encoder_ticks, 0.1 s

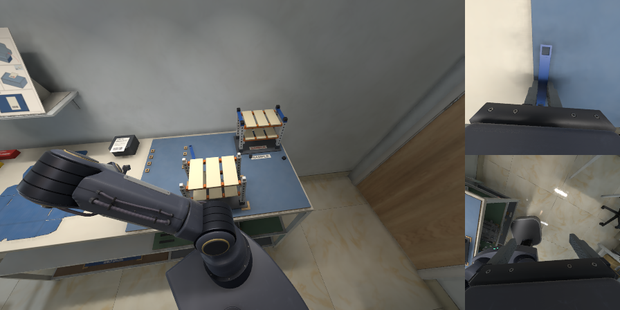R joints 11 4 18 81 -21 97 4, 389 -296 396, 0 0 -100, 0 -100 0, 110. L joints -27 -40 -128 92 -33 44 -38, -150 599 27, 0 0 -100, 83 -56 0, 18. Torso joints 574. Base. Head 53 49. Camera 17 63 725, 40 52 -75, 80 -61 0
2174,2088,2251,2975,1808,3154,2099,110,1745,1590,588,3100,1671,2554,1618,18,574,0,0,2048,2648,2602

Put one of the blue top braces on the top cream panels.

2175,2088,2251,2975,1808,3154,2098,110,1778,1623,622,3099,1697,2589,1600,0,574,0,0,2048,2646,2602
